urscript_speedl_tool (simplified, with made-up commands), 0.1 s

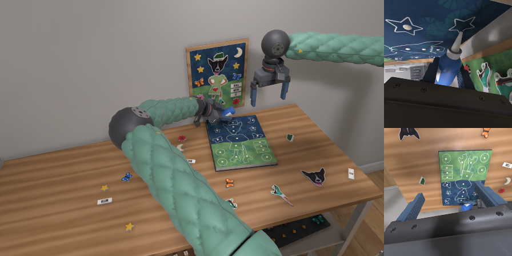R 243 561 841, 0 100 0, -96 0 -29, 110. L 117 775 1047, 75 55 37, -25 -29 92, 37. Base. Camera 835, -4 63 78, 100 7 0

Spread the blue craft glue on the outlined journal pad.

right: speedl(in_tool([0.009, 0.006, -0.006, 0.00, 0.00, 0.00]), a=5)
right: rq_move(0)
left: speedl(in_tool([0.000, 0.000, 0.000, 0.00, 0.00, 0.00]), a=5)
left: rq_move(180)
set_base([0.000, 0.000, 0.00])
